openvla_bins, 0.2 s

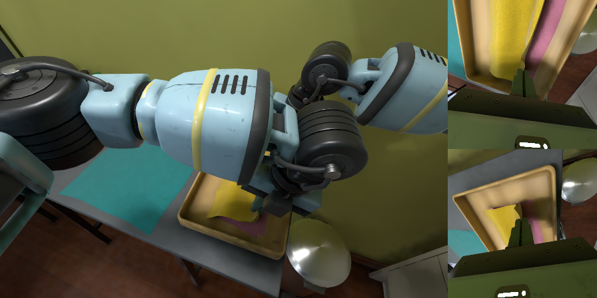R 127 -15 502, -22 58 78, 91 40 -4, 2. L 68 112 392, -23 58 78, 91 40 -3, 2. Base. Head -3 49. Camera 416, 0 -66 -75

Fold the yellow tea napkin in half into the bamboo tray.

134 132 130 128 127 129 0 133 132 130 128 128 128 12 128 128 128 128 128
